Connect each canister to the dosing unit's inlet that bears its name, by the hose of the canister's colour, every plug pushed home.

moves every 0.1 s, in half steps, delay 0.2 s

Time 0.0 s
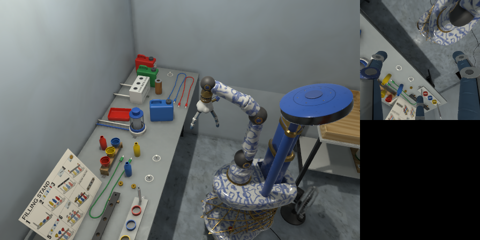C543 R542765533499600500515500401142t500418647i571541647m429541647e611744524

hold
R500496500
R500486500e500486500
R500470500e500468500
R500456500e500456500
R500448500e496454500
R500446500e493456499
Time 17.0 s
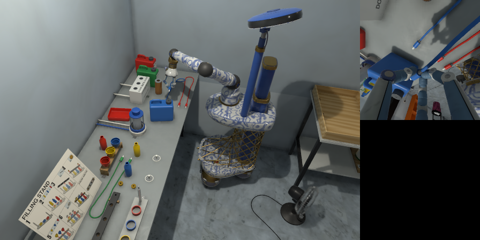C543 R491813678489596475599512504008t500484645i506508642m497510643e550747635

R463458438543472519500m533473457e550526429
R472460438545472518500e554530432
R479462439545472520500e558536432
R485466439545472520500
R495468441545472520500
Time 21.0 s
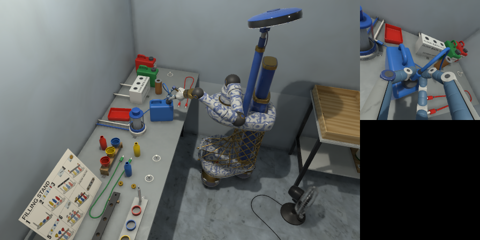C543 R492804639426547548554499584008t500484645i506508642m497510643e608814592

R500514500e511498500
Rt500533478i471480471m527476469
Rt500536474i467478465m530474463
Rt500539470i465476459m533473457
hold
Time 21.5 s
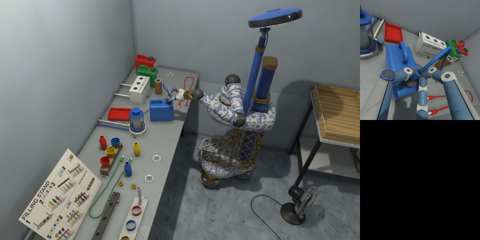C543 R492806639426546548554499584008t500484645i507507642m497510643e608816592

hold
Rt500538470
R499512498497500499500e499512503
R499522498496500500500e496526506
R497530499496500500500e495532509
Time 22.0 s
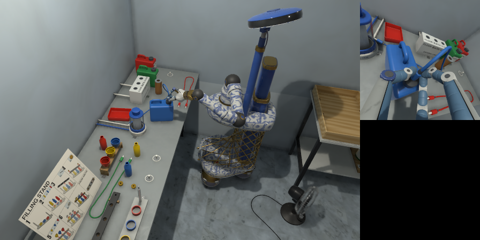C543 R492806639426546548554499584008t500484645i507507642m498510642e608816592

R497536499496500500500m531473458e498532510
R496534502495500498500e499524507
R496524502e499508503
R496512502500500494500m529473460e502486495
R496500502506500493500e501478493
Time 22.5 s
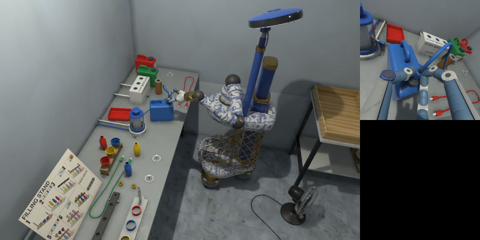C543 R493809638424546546554505584009t500484645i510507643m501510641e608822594

R496500502506500493500
Rm530473459
hold
Rm528473460
R499502503t500537471i464477459m529474460
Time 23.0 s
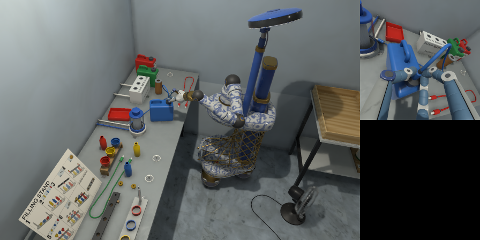C543 R492808638425547548554501584008t500484645i508507642m501510641e608819593

R499500503t500528481i472482474m522479474
Rt500508495i493494495m501491495
R498498501t500492501i512505503m481503504
R498500501t500490501i515507504m479505505
Rt500490502i518508505m482504505
Rt500494501i510505503m488502503
Rt500499501i503501501m495500501
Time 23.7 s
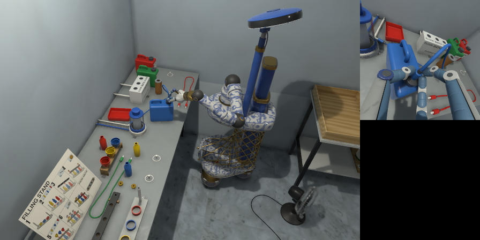C543 R492808638426547548554501584021t500478645i515509644m488511644e608818593

Rt500501500i499499500m496500501
R500500500m495500501
Re486528508
Ri499500500m494500501e470554517
Rm494500501e463566524
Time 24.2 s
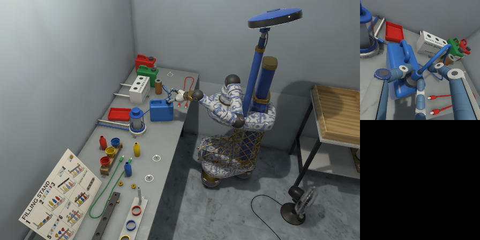C543 R492808638426547548554500584035t500474647i524513647m480513646e608818593

R502500499e468552522
R513490490497496499500m493500502e498514505
R526476480497490497500e532466484
R532460473495468487500m497501501e544422471
R527454478493442477500m502501500e527386467
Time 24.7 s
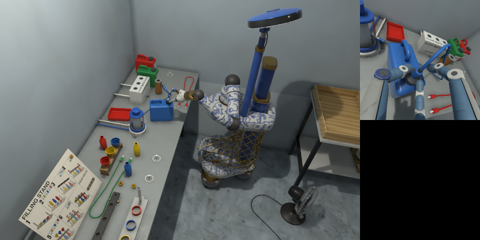C543 R494807637425548546553501585037t500474647i523513647m475512647e602829597

R515452483493426473500m503500499e511344469
R507454486495422472500m503500499
R500456489500422470500
R494456492505422472500e426344520
R489458494508420473500e413358537
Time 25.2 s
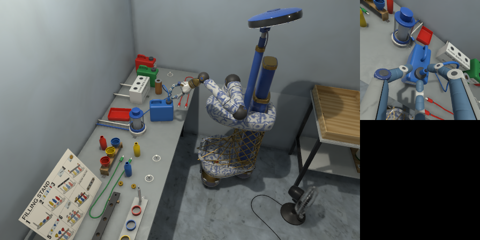C543 R499795630426567496493499600037t500474647i523513647m477513647e604788590

R488460497509420475500e413368552
R486462497512420477500e431362568
R484464498516420480500e447362585
R483466501517420484500e454374596
R481466501519420488500e451396601
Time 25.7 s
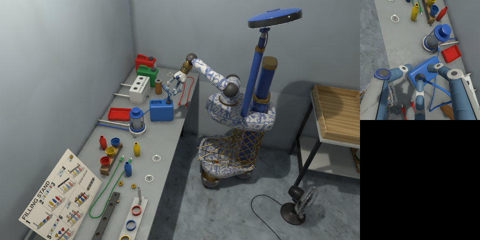C543 R497786628455582464435498576037t500474647i523513647m477513647e588760600

R479468502520420491500e450414603
R478470505519420494500e446438599
R475472508518420497500e441458592
R473476509520420500500e437480577
R472480510519420503500e437500561
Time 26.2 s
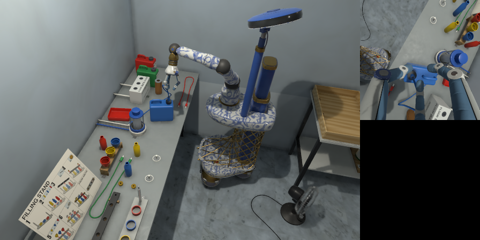C543 R493778628493591460401498513037t500474647i523513647m477513647e575734626

R473482507518418506500e437512551
R472486510515418509500e443518544
R474488511513420510500e449522534
R475490513512420512500e455526523
R475492513510420513500e465524515
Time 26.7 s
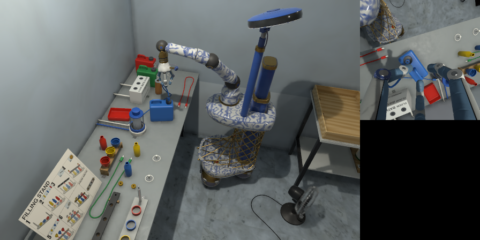C543 R486773632512597481423497437037t500474647i523513647m477513647e556735643

R478494514508418514500e476518510
R478494516506418515500e488508507
R478496516503418516500e500500504
R479496517501420517500e508492503
R480498519498418516500
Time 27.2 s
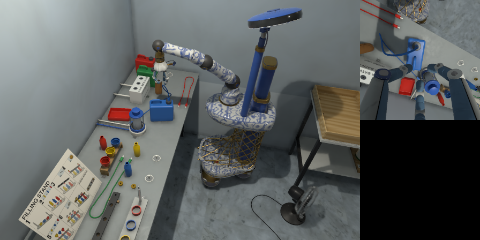C543 R480771636508600495478496402037t500474647i523513647m477513647e550739646

R482498519496418517500
R481498521494418516500
R481498523493418514500
R480498526490418513500
R480500530489422511500
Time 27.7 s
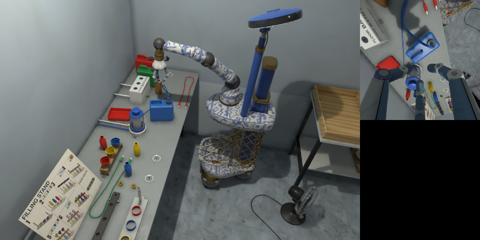C543 R475771641497600493550495414037t500474647i523513647m477513647e553736649

R471504554491440508500
R458514581493464505500
R459542589496484502500e460530539
R467570577
R471580549
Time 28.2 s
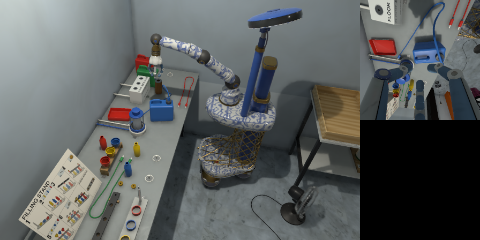C543 R466775657496599484587495451037t500474647i523513647m477513647e545740661

R469580530
R472562516
R477542507
R486518504
hold
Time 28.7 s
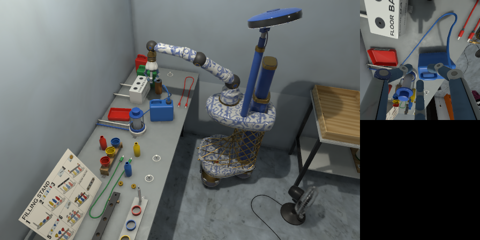C543 R459792664496599483587495451037t500474647i523513647m477513647e541744663

R500500500
hold
hold
B501506500
B504518500
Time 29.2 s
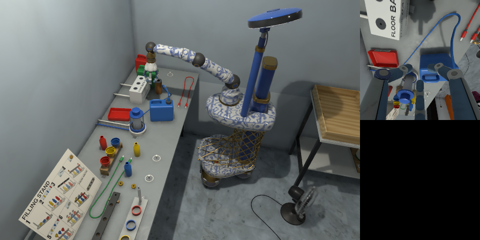C543 R458793665496599484587495451037t500474647i523513647m477513647e539746663

B506532501
B508542501
B509548501
B510549500
B509545501
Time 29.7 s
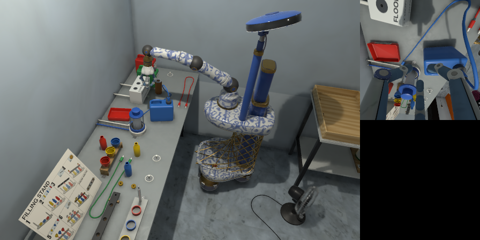C543 R451793649496599484587495451037t500474647i523513647m477513647e533746648

B507535501
B504523501
hold
hold
hold
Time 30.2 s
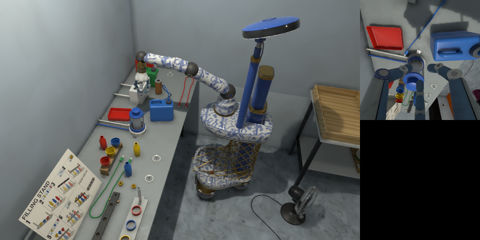C543 R445793633496599484587495451037t500474647i523513647m477513647e527746633

hold
hold
hold
R498502501
R490520498499500503500
R479546496495500504500
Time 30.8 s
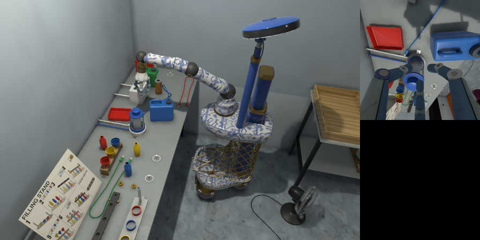C543 R445793634496599484587495451037t500474647i523513647m477513647e527746633

R471576493493502509500
R465600493490504513500
R468610492489504515500
R473614492489502515500e493516488
R478616494491502515500e488520492
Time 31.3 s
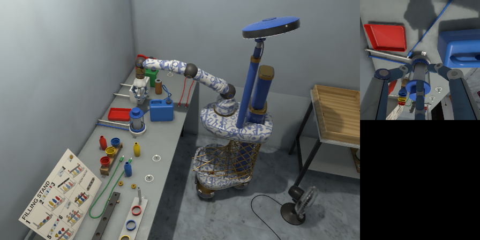C543 R439808632490597479587498450037t500474647i523513647m477513647e525748632

R481616497492502512500e484520513
R486604497e481522527
R488586498e482528525
R491564499e485526515
R492544501e489522509
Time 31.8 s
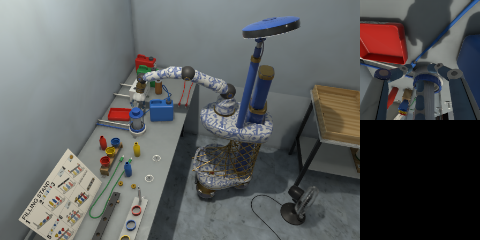C543 R433837631481594472586502449037t500474647i523513647m477513647e521754634

R485522500
R478506500
R474500500
R473498503
R472500501
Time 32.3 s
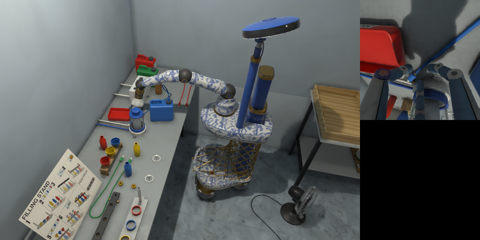C543 R429847630481594472586502449037t500474647i523513647m477513647e517761637

R474500500
R478500500
R484500503
hold
R497498499
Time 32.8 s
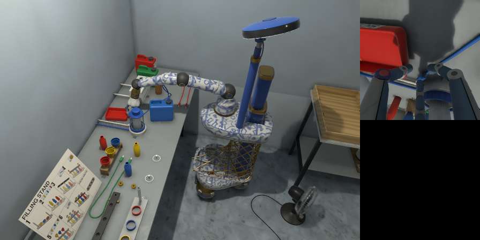C543 R423847631481594472586502449037t500474647i523513647m477513647e514770639

R507492497
R516484496
R523472488497496499500
R525464481495494498500
R519464479495494498500
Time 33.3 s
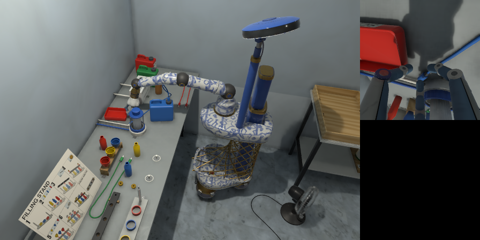C543 R424845630480594472586503449037t500474647i523513647m477513647e515766638

R514470481495494498500
R508482483494492496500
R504492490495494498500
R502498495
hold
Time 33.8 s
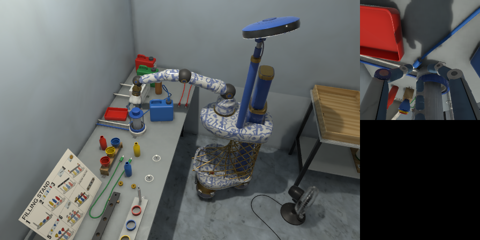C543 R428838625484593466589498454037t500474647i523513647m477513647e517762638

hold
hold
R497502497496502500500
R495504493493504499500
R492510491489508500500
R491514489486510502500
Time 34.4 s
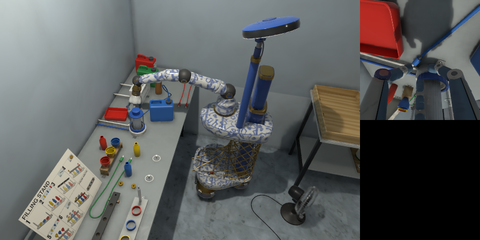C543 R427838624484592464589497454037t500474647i523513647m477513647e516763639

R491522489484510503500
R492528492486508504500
R495530493492506501500
R496528495
R497522499
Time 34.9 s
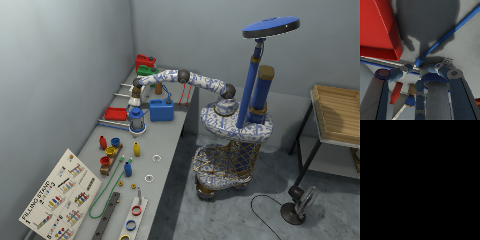C543 R425842622480587455585493448037t500474647i523513647m477513647e515765641

R500514500
R500506500
hold
hold
hold
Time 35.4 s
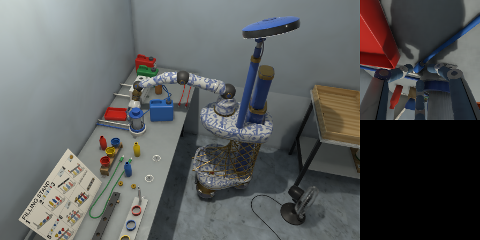C543 R425847621480587455585492447037t500474647i523513647m477513647e514768642

R500500500
R500504500
R500508500
R503510501
R501508502
R500508500
R500508500
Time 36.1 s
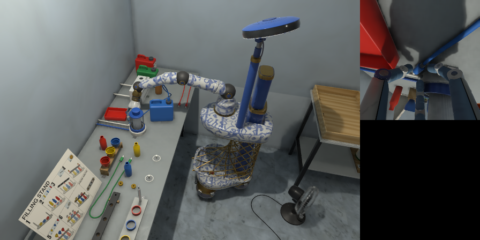C543 R425849621480587455585492447037t500474647i523513647m477513647e514768642

R500510500
R500498500i501500500
hold
hold
hold
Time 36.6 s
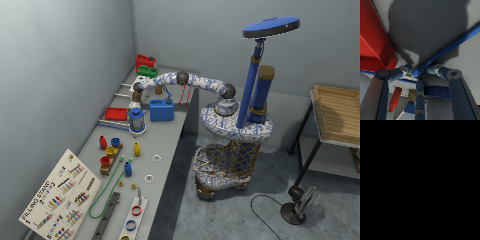C543 R425850621480587455585492447036t500474647i522513646m477513647e514769642

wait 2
R500504500t500504500i497498500m503498500
R499510498498500501500t500505500i496498500m504498500
R499514498t500505500i496498500m504498500
R500514500t500505500i497498501m504498500
R500514500t500505500i499498501m504498500
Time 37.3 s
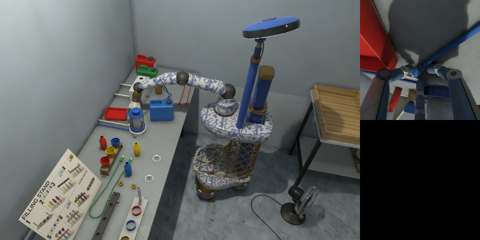C543 R425851621480586454585492447029t500478647i518511646m479512647e514769642

R499516498t500505500i500498502m504497500
R499516498t500505500i503499502m504497500
R501518497t500499500i506499502m504497500
Rt500508496i495493497m510494495
R502516495t500524486i477482482m529483478
